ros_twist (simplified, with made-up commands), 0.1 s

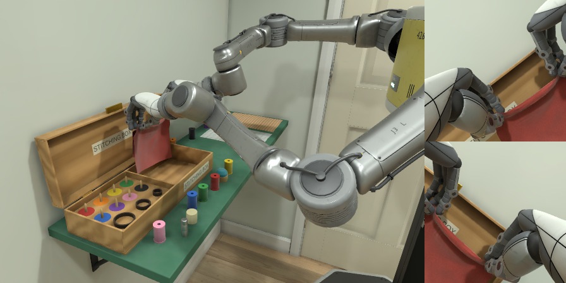R 782 -40 190, 54 -4 -84, 84 -5 54, 0, tips 17 40 134, 24 51 135, 7 53 135, -11 51 132. L 814 98 192, 48 -26 -84, -74 39 -54, 0, tips 18 -49 132, 25 -62 135, 6 -59 134, -11 -57 131. Base. Camera 490 875 498, 14 -91 -39, -99 -17 3

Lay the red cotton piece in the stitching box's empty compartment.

right_twist: {linear: {x: 0.039, y: -0.007, z: -0.053}, angular: {x: -0.02, y: -0.12, z: -0.01}}
right_gripper: {position: 0.000}
right_thumb: {thumb_x: 0.000, thumb_y: 0.000, thumb_z: 0.000}
right_index: {index_x: 0.000, index_y: 0.000, index_z: 0.000}
right_middle: {middle_x: 0.000, middle_y: 0.000, middle_z: 0.000}
right_ring: {ring_x: 0.000, ring_y: 0.000, ring_z: 0.000}
left_twist: {linear: {x: 0.027, y: -0.011, z: -0.055}, angular: {x: -0.05, y: -0.02, z: -0.01}}
left_gripper: {position: 0.000}
left_thumb: {thumb_x: 0.000, thumb_y: 0.000, thumb_z: 0.000}
left_index: {index_x: 0.000, index_y: 0.000, index_z: 0.000}
left_middle: {middle_x: 0.000, middle_y: 0.000, middle_z: 0.000}
left_ring: {ring_x: 0.000, ring_y: 0.000, ring_z: 0.000}
cmd_vel: {linear: {x: 0.000, y: 0.000}, angular: {z: 0.00}}
